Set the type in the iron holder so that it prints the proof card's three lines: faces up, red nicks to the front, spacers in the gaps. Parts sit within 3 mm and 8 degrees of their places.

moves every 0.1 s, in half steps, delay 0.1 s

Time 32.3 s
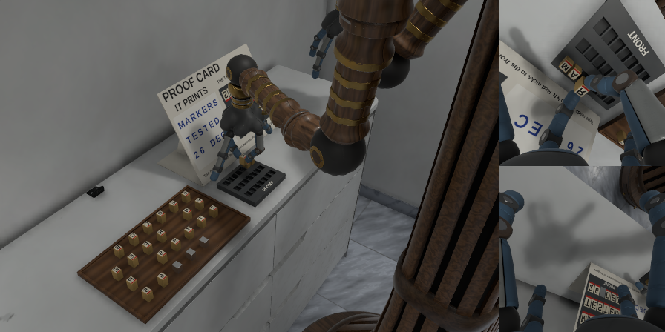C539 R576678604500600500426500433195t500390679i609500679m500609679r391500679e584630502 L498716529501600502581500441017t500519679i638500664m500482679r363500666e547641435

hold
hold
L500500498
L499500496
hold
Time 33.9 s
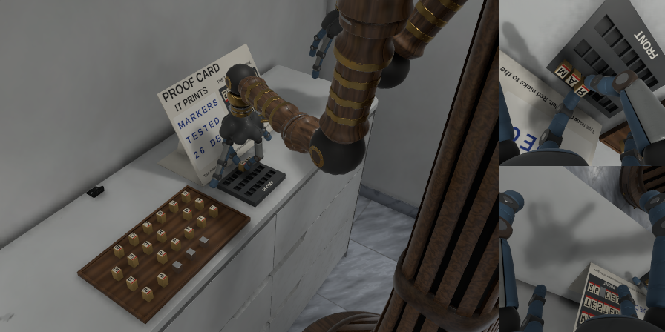C539 R576678604500600500426500433195t500390679i609500679m500609679r391500679e584630502 L498723528501600502581500441017t500519679i638500664m500482679r363500666e547641435

hold
L500504498
L500510498t500499500i499500501r497500497
Lm500501499r499500499
L502500498t500501500i500500499m500499500r499500500
Li501500499m500498500
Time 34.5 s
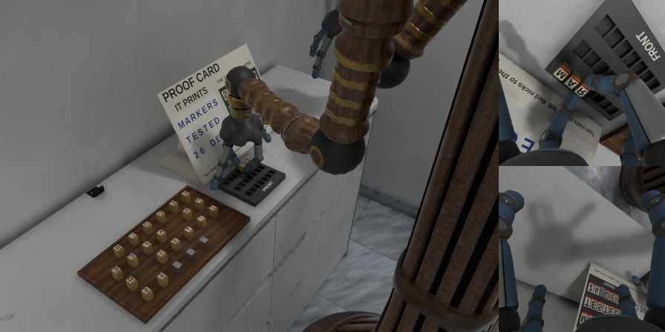C539 R576678604500600500426500433195t500390679i609500679m500609679r391500679e584630502 L498724528501600502581500441017t500519679i637500665m500483679r365500667e547641435

Lt500502499i501500499m500498500
Lt500503500m500497500r499500500
Lt500502500i501500499m500496500r497500498
Li504500497m500497500r495500496
L502496498i506500496m500499500r494500495
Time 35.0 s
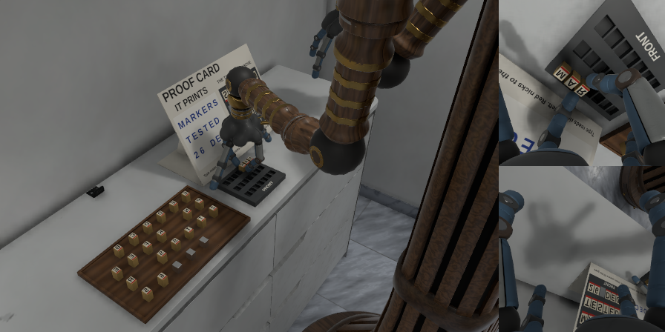C539 R576678604500600500426500433195t500390679i609500679m500609679r391500679e584630502 L498724528501600502581500441024t500522679i638500664m500479679r363500665e547641435

L502484498i506500496r494500495
L497470494i503500497r495500495
L483468473
L464476448i502500498r497500497
L450488428r497500497
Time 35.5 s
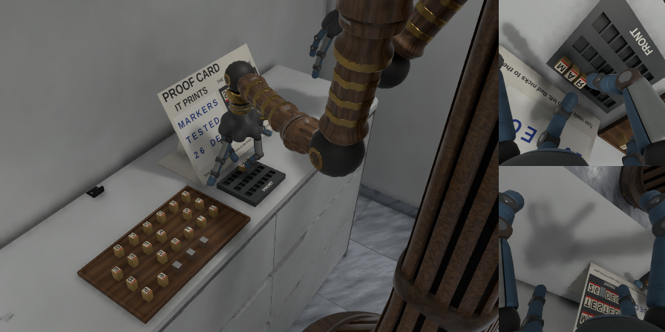C539 R576678604500600500426500433195t500390679i609500679m500609679r391500679e584630502 L496719526501600503581501441025t500522679i642500661m500478679r359500662e546642433

L444496419i505500496r497500497
L441500415498500500500i505500496r497500497
L439500416i502500498r497500497
L442498419r497500497e482500459
L444500417i501500499r497500497e480498457
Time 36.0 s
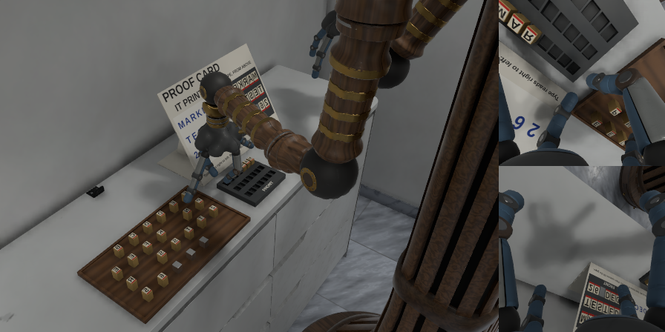C539 R576678604500600500426500433195t500390679i609500679m500609679r391500679e584630502 L481718505501600502581501441025t500522679i646500658m500478679r361500664e540643418

L444498419498500500500e485498462
L442500417i503500497r495500496
L442500417
L442498417498500502500
L444498419r495500496
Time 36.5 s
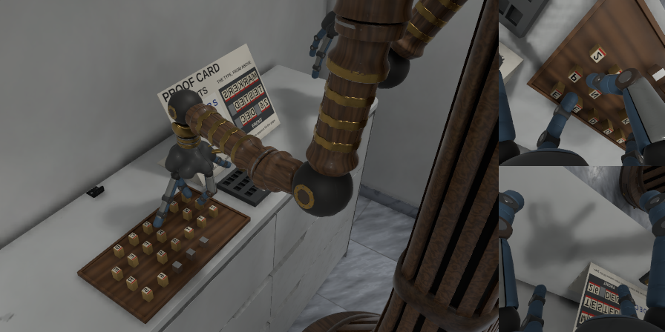C539 R576678604500600500426500433195t500390679i609500679m500609679r391500679e584630502 L464718483501600501581500441025t500522679i644500660m500478679r360500663e536642406

L444498419r495500496e493498485
L449500424e492498491
L455502435i504500496e496500503
L466506451r498500498e500500508
L482510471
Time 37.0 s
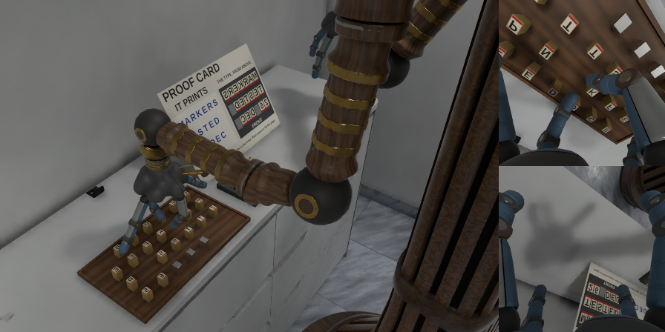C539 R575678604500600500426500433195t500390679i609500679m500609679r391500679e584630502 L449718462501600501581500441025t500522679i643500660m500478679r356500659e534642401

L493506487
R504500499
Lr497500497
hold
hold
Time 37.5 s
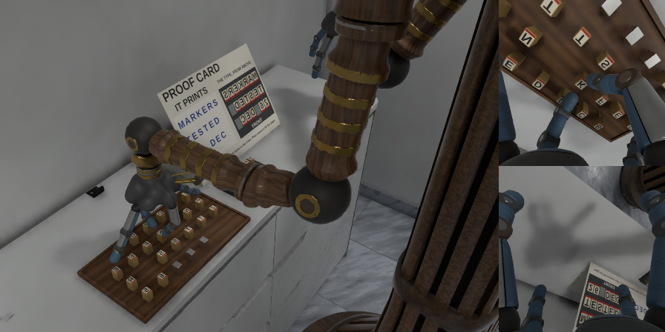C539 R575678604500600500426500433195t500390679i609500679m500609679r391500679e584630502 L446720458500600501581500441025t500522679i643500660m500478679r356500660e534642402

hold
L504498499
L506498501
hold
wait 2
L504508499
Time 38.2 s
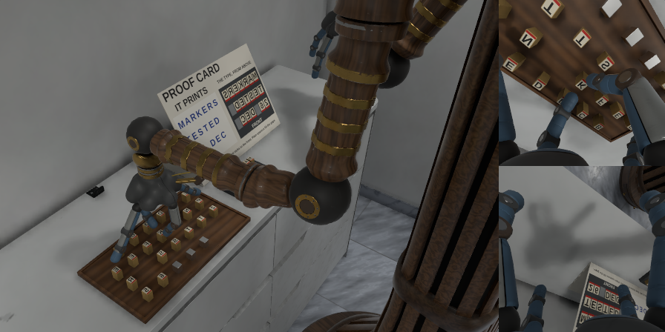C539 R575678604500600500426500433195t500390679i609500679m500609679r391500679e584630502 L446720458500600500581500441025t500522679i643500660m500478679r356500660e534642401

L506520497
L506520497
L504512499
hold
L502500500
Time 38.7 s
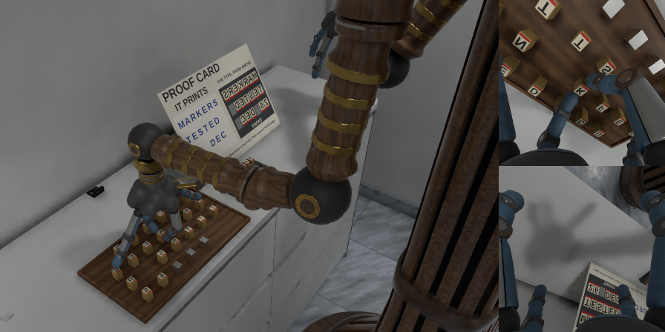C539 R575678604500600500426500433195t500390679i609500679m500609679r391500679e584630502 L447724458500600500581500441025t500522679i643500660m500478679r356500660e534642402

Lt500498500i503500498m500503500r498500498
Lt500495500m500505500
L504498499m500506500
Lm500502499r497500497
Lt500499499i498500502m500504498r498500498
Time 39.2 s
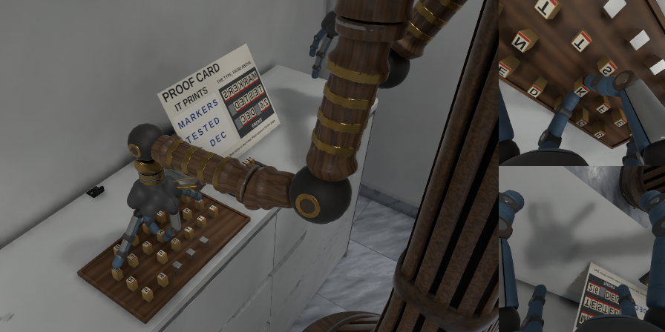C539 R575678604500600500426500433195t500390679i609500679m500609679r391500679e584630502 L446724458500600500581500441018t500519679i645500658m500481680r357500661e534642402

Li495500504r500500499
L504494499t500497499i493500505m500505498r501500500
L504480499i494500505m500504499
L507464503
L521454523
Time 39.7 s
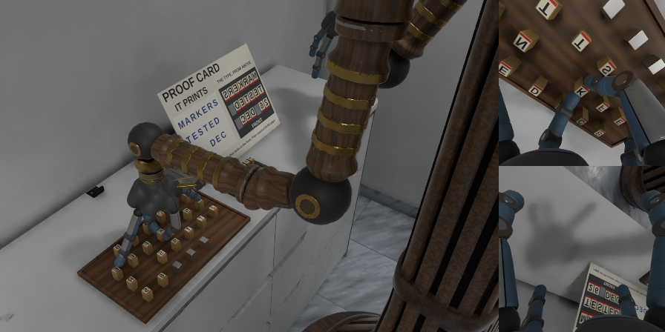C539 R575678604500600500426500433195t500390679i609500679m500609679r391500679e584630502 L447722458500600501581500441017t500518679i639500663m500482679r363500665e534642401

L537452546
L551468568e501502514
L562488582e502504524
L567498587i499500501m500504498r495500496e507504535
L567500587e510504541
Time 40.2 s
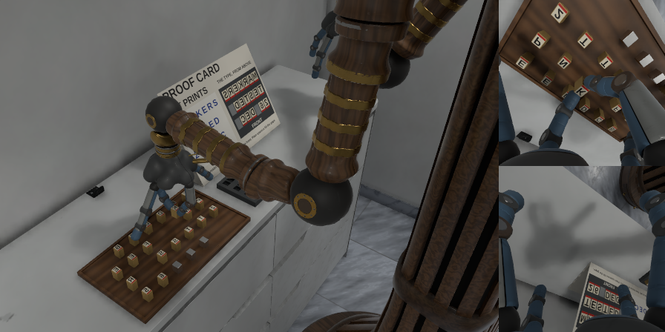C539 R576678604500600500426500433195t500390679i609500679m500609679r391500679e584630502 L457714472500600500581501441017t500518679i638500664m500482680r364500666e535642402

L567500587500500500500e511504547
L568498589i501500499e514504552
L567496587
L567498587
L567500587i499500501
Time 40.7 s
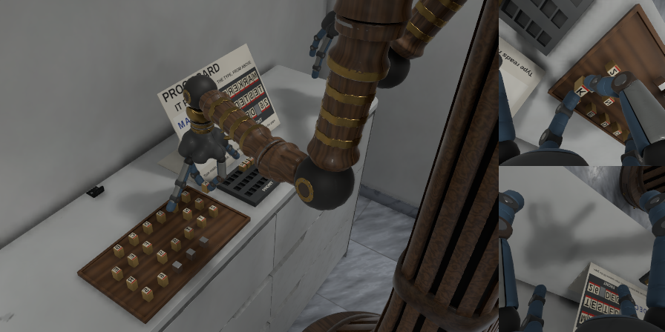C539 R576678604500600500426500433195t500390679i609500679m500609679r391500679e584629502 L475714497500600500581500441017t500518679i638500665m500482680r362500665e538643413

L567498585
L562498582
L557502575i501500499
L542508553
L526512532
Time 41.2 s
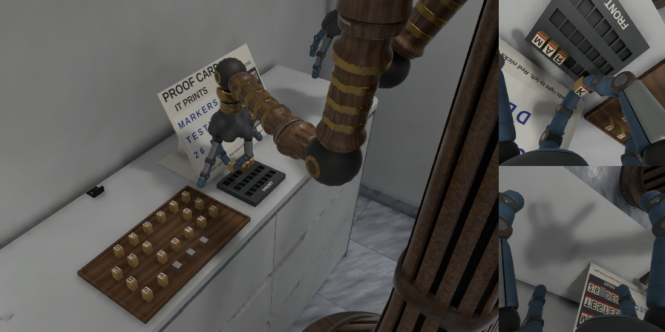C539 R576678604500600500426500433195t500390679i609500679m500609679r391500679e584629502 L492714520500600500581500441017t500518679i637500665m500482680r362500665e544642429

L512508512i499500500
hold
hold
hold
hold
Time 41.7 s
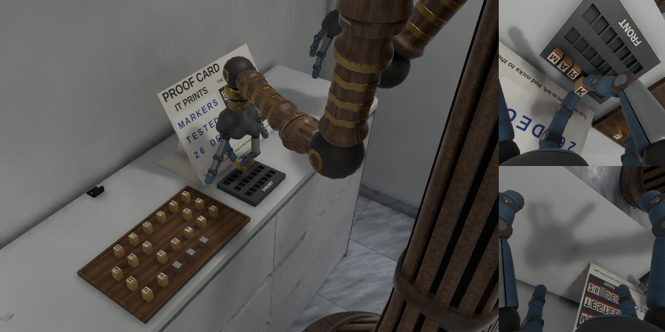C539 R576678604500600500426500433195t500390679i609500679m500609679r391500679e584630502 L495716524500600500581500441017t500518679i637500665m500482680r362500665e546642432

hold
hold
L500500498
hold
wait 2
L502508498
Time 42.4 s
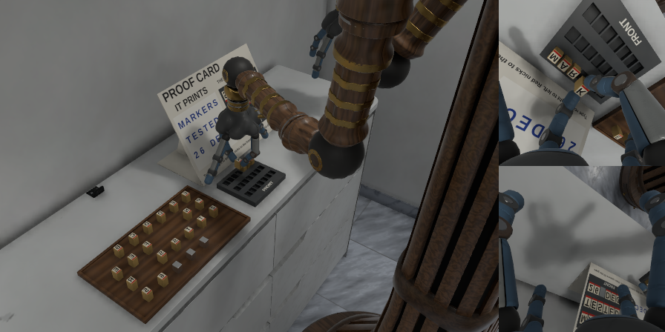C539 R576678604500600500426500433195t500390679i609500679m500609679r391500679e584629502 L495716524500600500581500441017t500518679i637500665m500482680r362500665e546642432

L502518498
L502520498
L502518498
L502514498
L502512498
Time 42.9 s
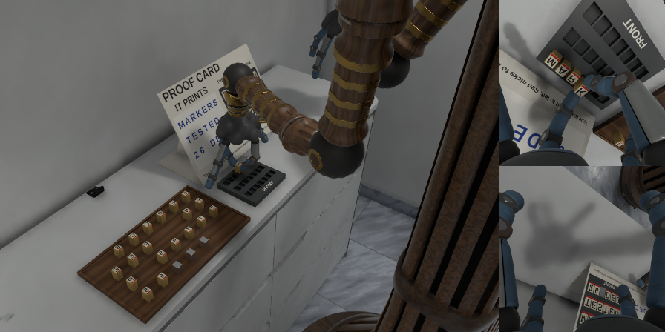C539 R576678604500600500426500433195t500390679i609500679m500609679r391500679e584629502 L495721524500600500581500441017t500518679i637500665m500482680r362500665e546641433

hold
hold
hold
L500506498
L500512498t500498499m500503499r498500498
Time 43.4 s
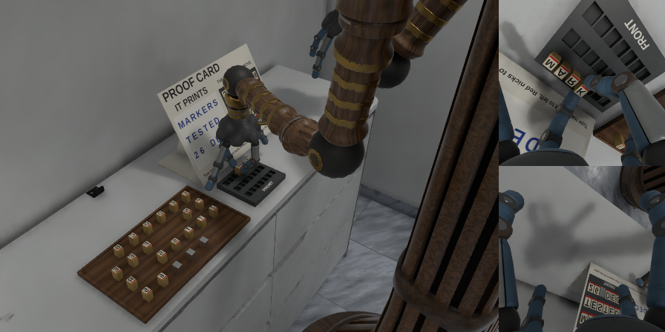C539 R576678604500600500426500433195t500390679i609500679m500609679r391500679e584629502 L495723524500600500581500441017t500518679i637500665m500482680r362500665e546641433

L502508498t500499500m500501500r499500499
Lt500501500m500499500r499500500
Lt500502500
Lt500502500m500498500
Lt500503500m500497500r499500500
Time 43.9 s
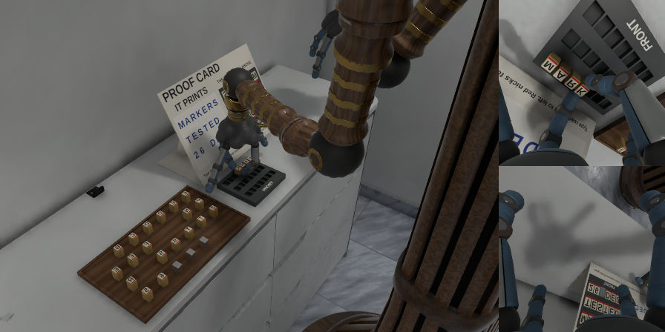C539 R576678604500600500426500433195t500390679i609500679m500609679r391500679e584629502 L495724524500600500581500441019t500520679i637500665m500481680r363500665e546641433

Li502500499m500496500
Li505500496m500497499r496500496
Li506500495m500499499r494500495
Lt500500499i506500495r495500496
L502496498r492500493
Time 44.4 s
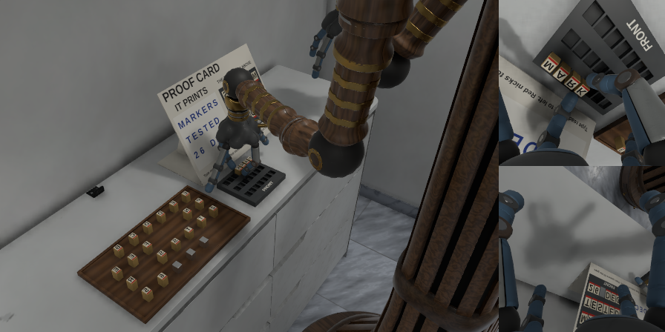C539 R576678604500600500426500433195t500390679i609500679m500609679r391500679e584629502 L495724524500600500581500441025t500522679i642500661m500477679r360500663e546641433

L500482498i503500498r496500496
L497468493r497500497
L478468468r497500497
L458478439r495500496
L444488419
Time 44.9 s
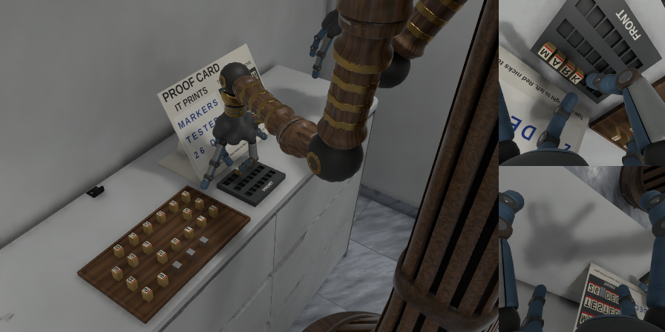C539 R576678604500600500426500433195t500390679i609500679m500609679r391500679e584629502 L492718520499600500581501441025t500522679i646500658m500478679r358500661e545642430

L439496412r497500497
L436500410
L437500412e479500455
L439500414e480500457
L439498414e485498462
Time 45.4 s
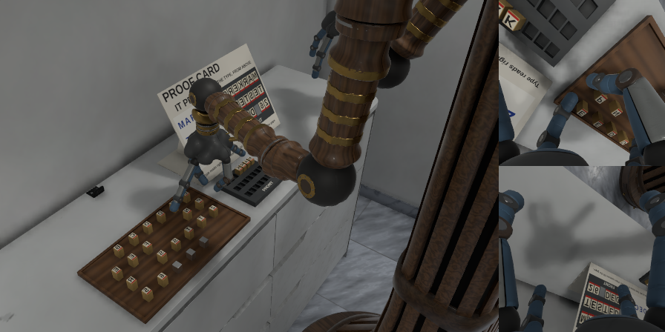C539 R576678604500600500426500433195t500390679i609500679m500609679r391500679e584629502 L474718496500600500581500441025t500522679i646500658m500478679r354500657e539643414

L436498410e490498467
L439498412e491498473
L439498412e494498479
L439498412e495498487
L439500414e497498494
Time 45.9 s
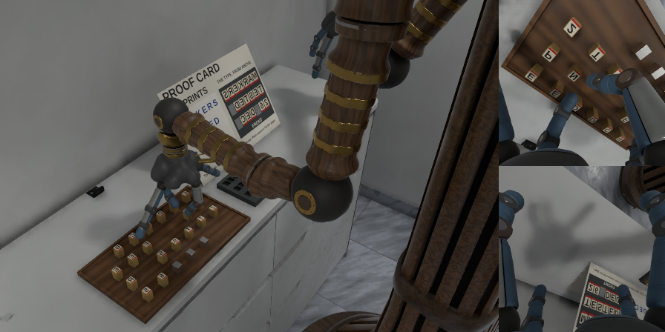C539 R576678604500600500426500433195t500390679i609500679m500609679r391500679e584630502 L456718472500600500581500441025t500522679i646500658m500478679r354500657e535642403

L441500415e497500505
L441498413e497502515
L441498415e497502529
L449498424e493502530
L457502435e476496490
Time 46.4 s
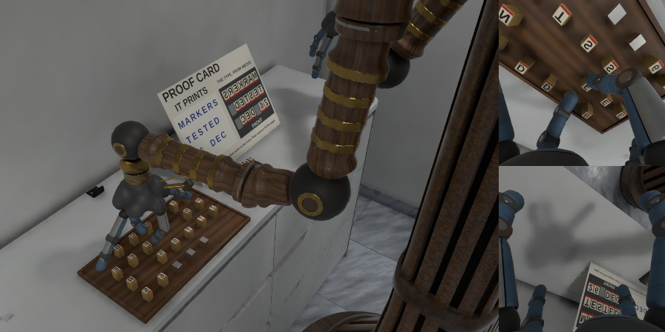C539 R575678604500600500426500433195t500390679i609500679m500609679r391500679e584629502 L439718448501600501581500441025t500522679i646500658m500478679r354500657e534642404

L464504448e461490454
L472506460e463488452
L485506474
L496502489
hold
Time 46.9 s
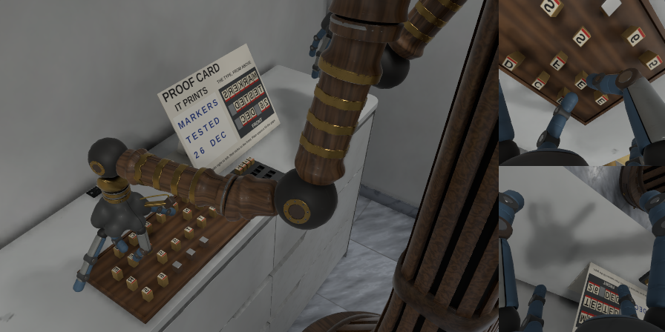C539 R575678604500600500426500433195t500390679i609500679m500609679r391500679e584630502 L431720437500600500581500441025t500522679i646500658m500478679r354500657e528640397

hold
L504498501
hold
hold
L506498499
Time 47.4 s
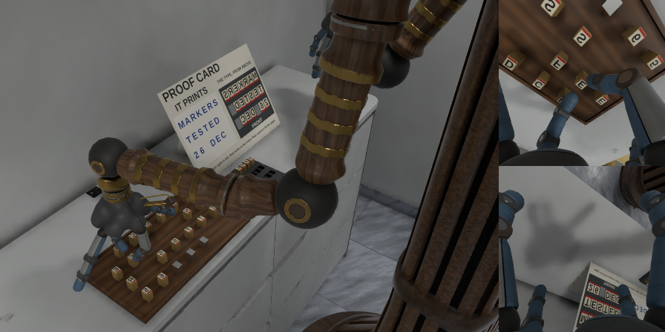C539 R575678604500600500426500433195t500390679i609500679m500609679r391500679e584630502 L431720438500600500581500441025t500522679i646500658m500478679r354500657e528640397

hold
hold
hold
L506510499
L507520497
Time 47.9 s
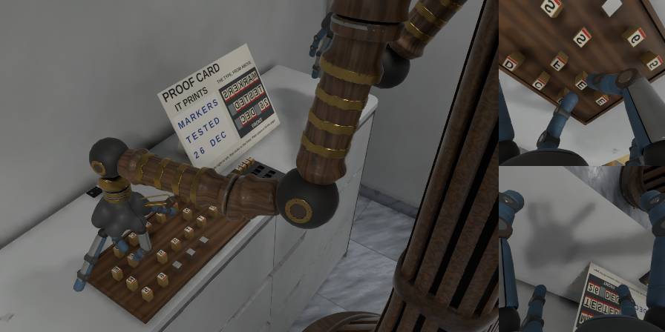C539 R575678604500600500426500433195t500390679i609500679m500609679r391500679e584630502 L431720438500600500581500441025t500522679i646500658m500478679r354500657e528640398

L506520499
L504514499
hold
hold
Lt500498500m500503500
Lt500496500m500505500
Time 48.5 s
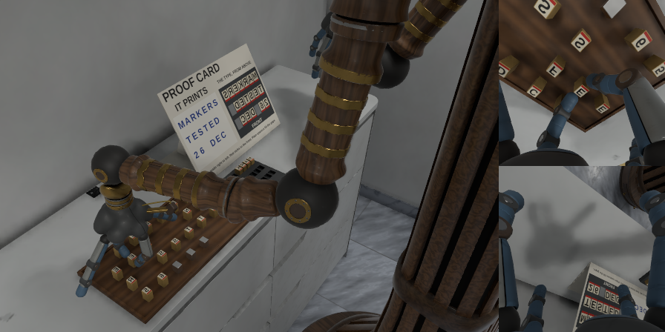C539 R575678604500600500426500433195t500390679i609500679m500609679r391500679e584630502 L432724437500600500581500441025t500522679i646500658m500478679r354500657e528640398

Lt500496500m500505500
Lt500496500m500505499
Lt500499499i499500501m500504498r502500502
Li497500502m500503498r505500504
L504496499t500499499i496500503r507500506
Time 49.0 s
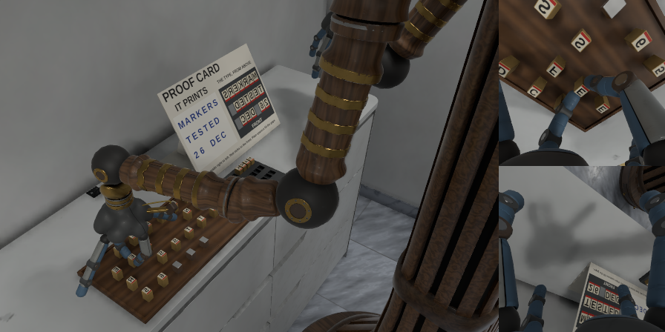C539 R575678604500600500426500433195t500390679i609500679m500609679r391500679e584630502 L432724437500600500581500441017t500519679i645500658m500482679r355500658e528640398

L504482499i496500503r506500505
L507464503i495500504r504500503
L520452521
L534452542t500498499i496500503r502500501
L551468564e519506517
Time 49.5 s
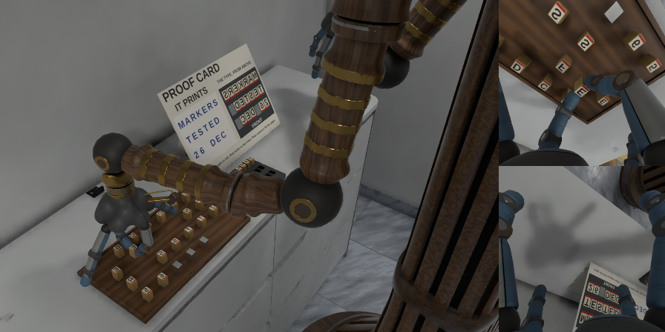C539 R575678604500600500426500433195t500390679i609500679m500609679r391500679e584630502 L434716441499600501581501441017t500519679i638500664m500482679r362500664e530641399

L561488576e513502504
L566498579e508502500
L566498583e507502507
L567498585e505502515
L565498586e505502526
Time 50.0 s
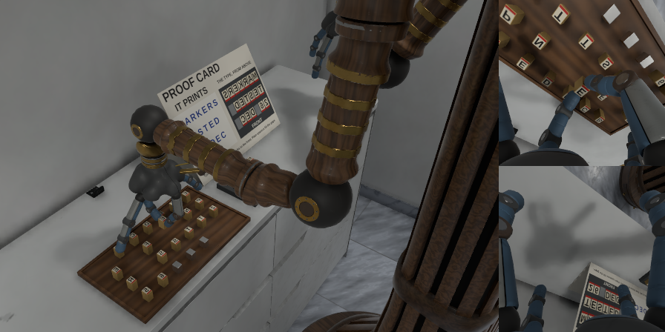C539 R575678604500600500426500433195t500390679i609500679m500609679r391500679e584630502 L450714462499600500581501441017t500519679i637500665m500482679r363500665e534641399

L565498586e506504531
L567498585e509506537
L566500583e510506541
L565498586e511504547
L565498586
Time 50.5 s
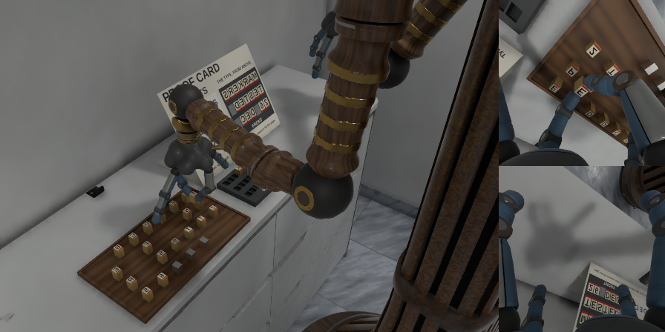C539 R576678604500600500426500433195t500390679i609500679m500609679r391500679e584630502 L467714486499600500581500441017t500519679i637500665m500482679r363500665e536642406

L564498584
L564498584
L564498584
L560500580
L554502571
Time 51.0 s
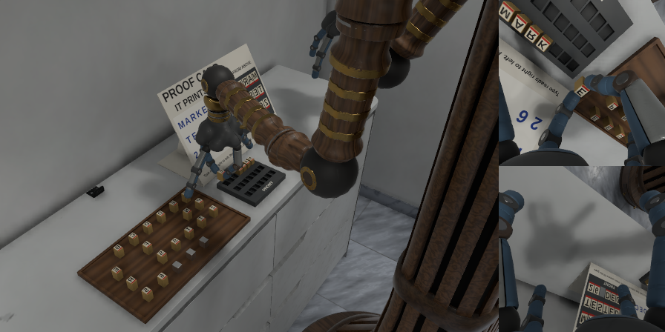C539 R576678604500600500426500433195t500390679i609500679m500609679r391500679e584630502 L485714510500600500581500441017t500519679i637500665m500482679r363500665e541643420

L542506553
L528512531
L513510514
hold
hold
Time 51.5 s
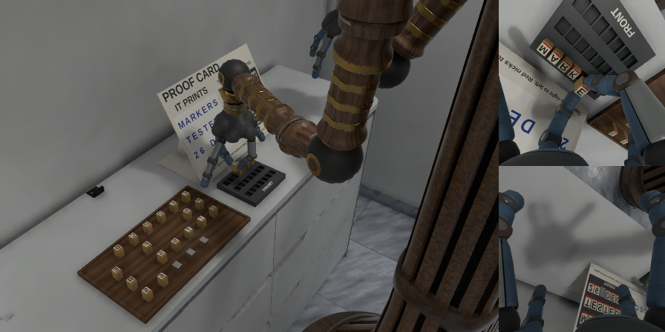C539 R576678604500600500426500433195t500390679i609500679m500609679r391500679e584630502 L493716521500600500581500441017t500519679i637500665m500482679r363500665e544642429

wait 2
L502498498
hold
L499498496
hold
L500498498
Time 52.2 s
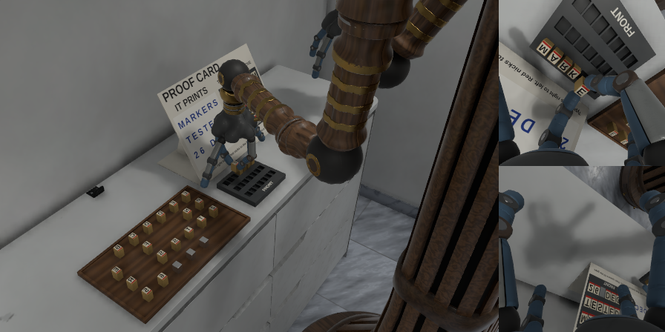C539 R576678604500600500426500433195t500390679i609500679m500609679r391500679e584630502 L492716520500600500581500441017t500519679i637500665m500482679r363500665e544642429

hold
hold
L502510498
L502520498
L502522498
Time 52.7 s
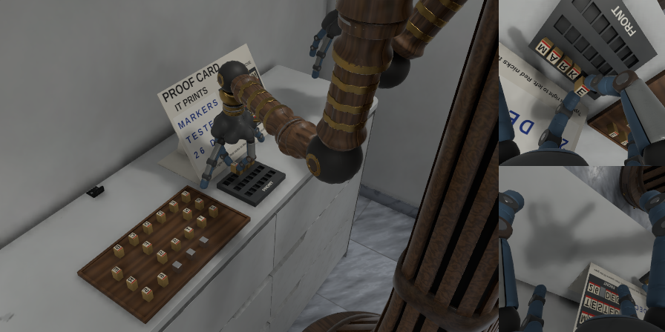C539 R576678604500600500426500433195t500390679i609500679m500609679r391500679e584630502 L492718520500600500581500441017t500519679i637500665m500482679r363500665e544642429

L502518498
L502514498
L502512498
hold
hold
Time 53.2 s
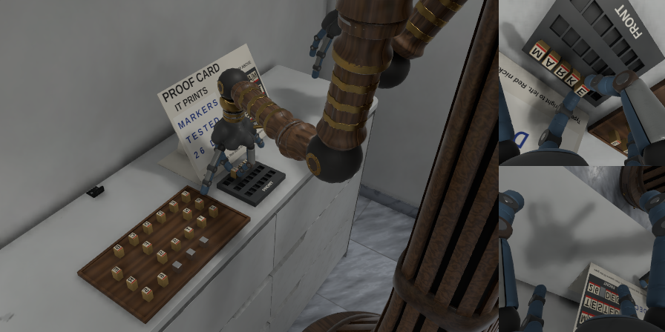C539 R576678604500600500426500433195t500390679i609500679m500609679r391500679e584630502 L492723520500600500581500441017t500519679i637500665m500482679r363500665e544642430

hold
L502506498
L502512498m500501500
L502508498t500499500
Lt500501500m500499500
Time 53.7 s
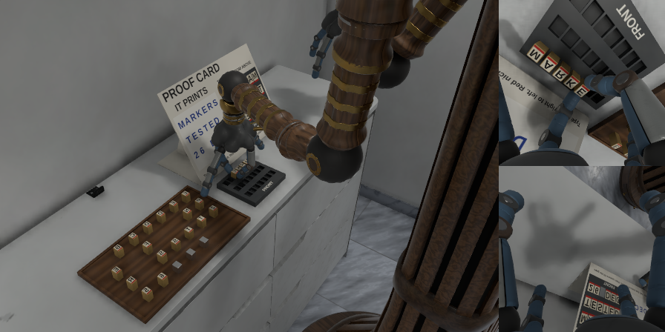C539 R576678604500600500426500433195t500390679i609500679m500609679r391500679e584630502 L492724520500600500581500441018t500519679i637500665m500482679r363500665e544642430

Lt500502500
Lt500503500m500498500
Lm500498500
Lt500501500i502500499m500497500r498500499
Li505500496r495500496
